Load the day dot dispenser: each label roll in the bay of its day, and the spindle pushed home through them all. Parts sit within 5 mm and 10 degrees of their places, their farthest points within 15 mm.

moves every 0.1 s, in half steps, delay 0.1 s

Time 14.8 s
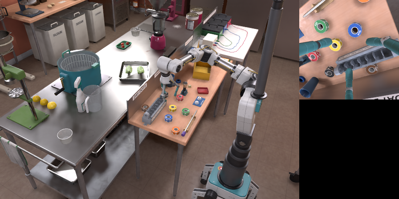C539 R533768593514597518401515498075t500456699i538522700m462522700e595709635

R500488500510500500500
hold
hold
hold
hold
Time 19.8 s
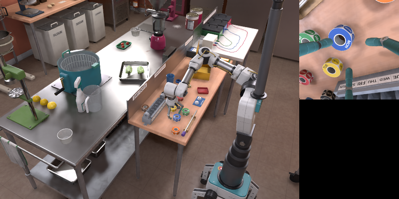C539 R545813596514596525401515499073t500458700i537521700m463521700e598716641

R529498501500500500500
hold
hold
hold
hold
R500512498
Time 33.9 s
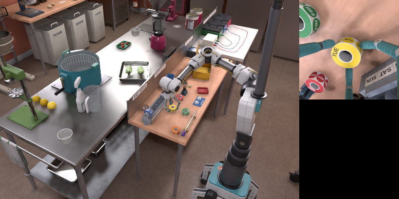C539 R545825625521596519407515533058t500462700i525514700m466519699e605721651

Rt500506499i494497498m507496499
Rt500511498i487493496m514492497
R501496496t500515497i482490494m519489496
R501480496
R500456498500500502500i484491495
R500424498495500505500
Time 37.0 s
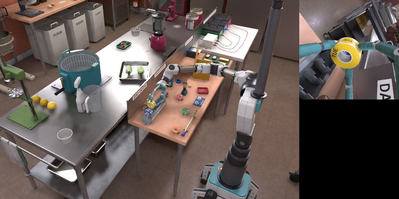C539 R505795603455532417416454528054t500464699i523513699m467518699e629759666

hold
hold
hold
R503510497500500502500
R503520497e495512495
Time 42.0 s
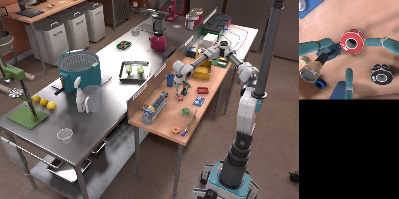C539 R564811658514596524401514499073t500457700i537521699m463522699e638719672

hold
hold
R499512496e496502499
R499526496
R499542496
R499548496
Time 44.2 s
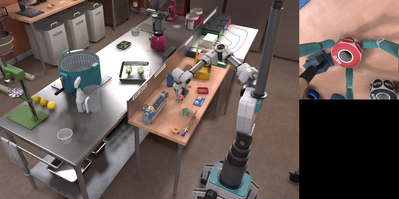C539 R563825658514596526401515499061t500462699i530517699m467520700e635725672

Ri496498500
Ri496498500
Ri496498500
Rt500503500i497498499m505498499
Rt500509499i491494497m512494498
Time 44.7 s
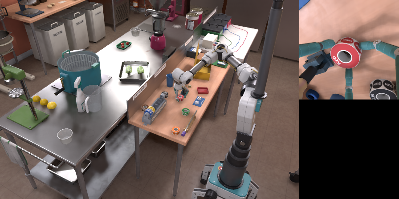C539 R563825658514596526401515498058t500462699i524514699m466519700e634725671

Rt500514497i484491495m518490496
Ri483491495m518489496
R500494498
R500478498m517488496
R500456498
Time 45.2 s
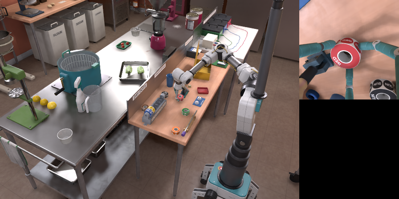C539 R563825658514596525401515498054t500464699i523513699m468519699e635725672

R499424498493500504500e525466506
R499400496486500507500e541456510
R493392494474502512500
R488400491465500516500
R480418487460500521500
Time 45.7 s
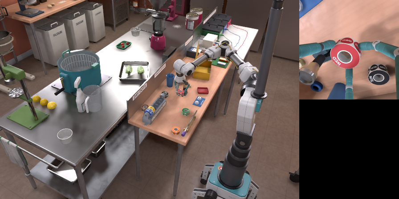C539 R562809657509598516400509498054t500464699i522513699m468519699e640718673

R474434481458500523500
R469448474458500523500
R462458470458500523500
R457466465458500523500
R451472462458500523500e511522507
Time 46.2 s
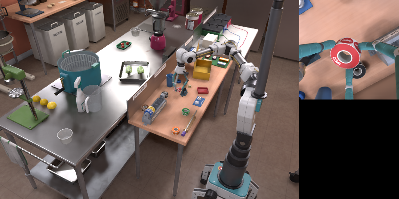C539 R555797651493599486400492497054t500464699i522513699m467519699e650719676

R447476457458502523500e501524504
R443482454458502523500i484493496e495528503
R438484448457500525500e489534502
R435488444457500525500e482540500
R432494441455500524500e474546498
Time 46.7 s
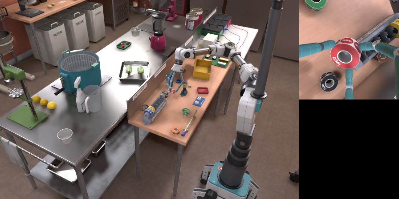C539 R542792640477587457403476502054t500464699i522513699m467519699e651724677

R428498440456500522500e470550495
R424502437458500523500e463556491
R423504433457502525500e460562488
R422508430457502525500
R422512430457502525500
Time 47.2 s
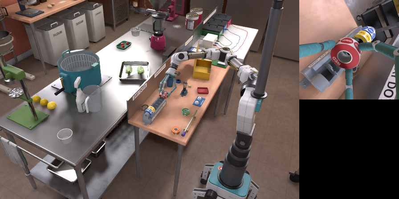C539 R527791627466568435407464511054t500464699i522513699m467519699e644733675

R423518433458500523500
R429524436458500523500
R444528450462500522500
R461530464467502517500e472596469
R480522481479502511500i485492495
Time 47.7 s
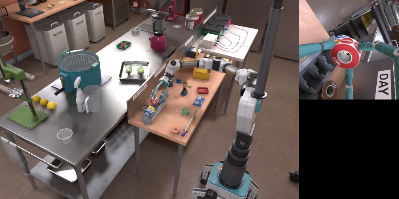C539 R511794613457539418414454523054t500464699i522513699m467519699e633751670

hold
hold
hold
hold
R501508496498502501500
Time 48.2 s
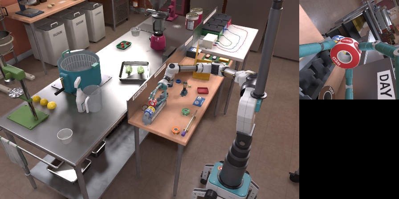C539 R508796611455529416417452529054t500464699i522513699m467519699e632759667

R501518494495502503500
R501532494e499538485
R501540496e496544483
R501542496504500499500e493534484
R501540496509500496500
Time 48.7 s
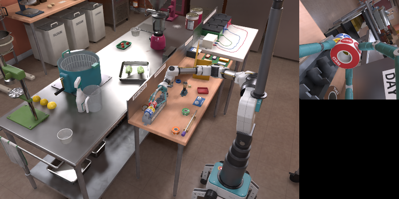C539 R508800610454526415418452530054t500464699i522513699m467519699e632764666

R499532496509500496500
R499524496507500496500t500509499i489494497m514492497
Rt500503500i496498499m505497499
R501506496t500499500i501500500m499500500
Rt500499500i501501500m499501500
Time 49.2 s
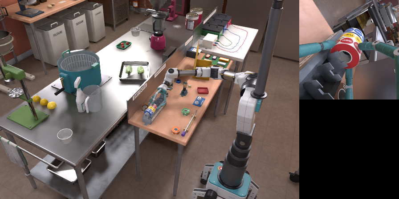C539 R508808610455532417416453528055t500463699i523513699m466519699e631766664

Rt500498500i501501500m499501500
Rt500498500i502501500m499501500
Rt500495500i506504500m496503500
Rt500494500i512506500m495503500
R500498498502500500500t500496500i511506500m497502500
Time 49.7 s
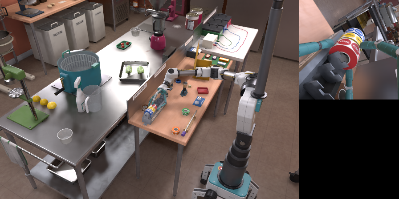C539 R508808610455532417416453528062t500460699i526516699m464521699e631766664

Rt500500501m501500500
Rm502499500
R503488497
R503470497
R502444500504496501500
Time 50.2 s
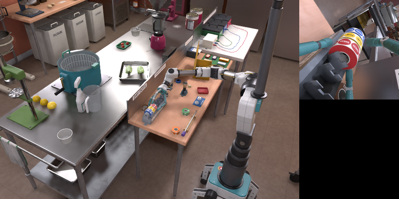C539 R508808610455532417416453527073t500457700i537521699m462522699e631766665

R503418503512490503500e487454511
R504410509519482507500e478440507
R508416516527474508500
R511430525531470509500t500505499i496497500m504497500
R514446528533468510500
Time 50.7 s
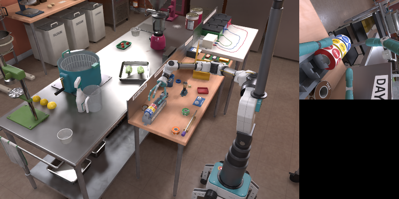C539 R509793612462540417416447513073t500457700i537521699m463522699e629757667

R515458532535468510500t500505500i496498500m504497500
R516468535535468510500t500504500i496498500m504498500
R516474535535468510500t500504500i496498500m504498500
R515480534533468508500t500505500i496498500m504498500
R512484536533468508500t500504500i496498500m504498500
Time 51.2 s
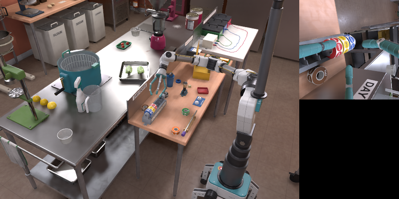C539 R513787619476556421420442483058t500465699i530518699m469518699e622747664

R511488533535468508500t500504500i496498500m504498500
R509492533535468510500t500504500i496498500m504498500
R508494529535468510500t500504500i496497500m504498500
R502496527535468510500t500504500i496497500m504498500e465464475
R499500522535468510500t500504500i496498500m504497500e463466473
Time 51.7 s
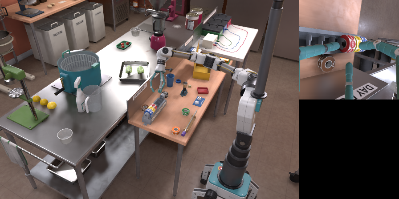C539 R516786628490574434433446449043t500473699i524514699m475514699e615739660

R495502519535468510500t500504500i496498500m504497500e463470473
R490504514535468510500t500504500i496498500m504498500e464474469
R485506511535468510500t500504500i496498500m504498500
R479510503535468510500t500504500i496498500m504498500
R474512498535468510500t500504500i496498500m504498500
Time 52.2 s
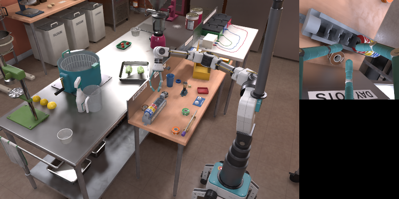C539 R514788634497588452452457424029t500479699i517510699m482510699e608733655

R469516493535468510500t500504500i496498500m504498500
R462518485535468510500t500504500i496498500m504498500
R456522477535468510500t500504500i496498500m504498500
R450526470535468510500t500504500i497498500m504498500
R445532462535468510500t500504500i497497500m504497500
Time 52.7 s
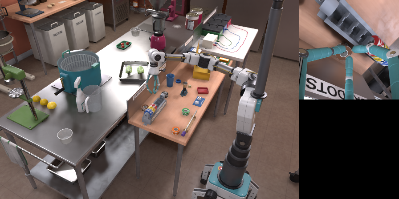C539 R508793634500596472472473408016t500485699i512507699m487507699e600730647

R442540458535470510500t500504500i497497500m504497500
R441550453535470510500t500504500i496498500m504497500
R449554455531472509500t500504500i496498500m504498500
R463556465526476510500t500504500i496498500m504498500e472520461
R478544478519482508500t500504500i496498500m504498500
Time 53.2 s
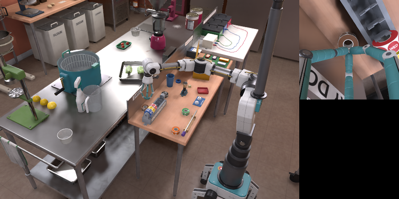C539 R496802628497600495495495400002t500492699i506504699m494503699e591733634

Rt500504500i496498500
R497510493t500504499i494497498m506497498
Rt500505498i493496497m508496497
Rt500505498m508495497
Rt500505498i493496497
